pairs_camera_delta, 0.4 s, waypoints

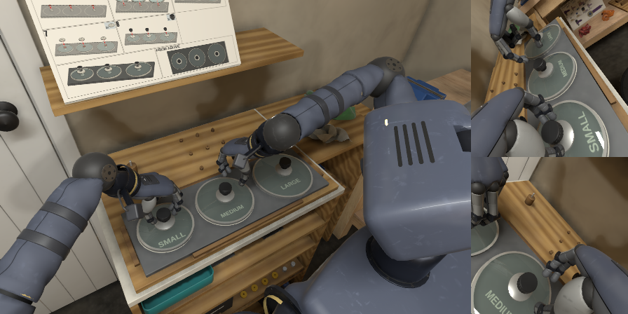R -4 49 763, -5 73 68, -73 -49 47, 37, tips 15 21 125, 24 72 126, 6 73 126, -10 41 65, -21 39 59. L -171 136 704, -6 73 68, -76 41 -51, 36, tips 15 -22 124, 24 -72 125, 7 -73 125, -10 -40 64, -21 -39 59. Base. Camera 671, 5 -73 -68

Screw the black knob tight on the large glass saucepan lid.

R: position x=+72 y=-28 z=+35 rotation rx=+1.6 ry=-25.3 rz=-23.8 grip=-1 thumb thumb_x=+0 thumb_y=+0 thumb_z=+0 index index_x=+0 index_y=+0 index_z=+0 middle middle_x=+0 middle_y=+0 middle_z=+0 ring ring_x=+0 ring_y=+0 ring_z=+1 little little_x=+0 little_y=+0 little_z=+0 | L: position x=+1 y=+0 z=+0 rotation rx=+1.7 ry=-24.8 rz=-23.4 grip=+1 thumb thumb_x=+0 thumb_y=-1 thumb_z=+0 index index_x=+0 index_y=+0 index_z=+0 middle middle_x=+0 middle_y=+0 middle_z=+0 ring ring_x=+0 ring_y=+0 ring_z=+2 little little_x=+0 little_y=+0 little_z=+0 | base forward=+0 left=+0 turn_left=+0.0
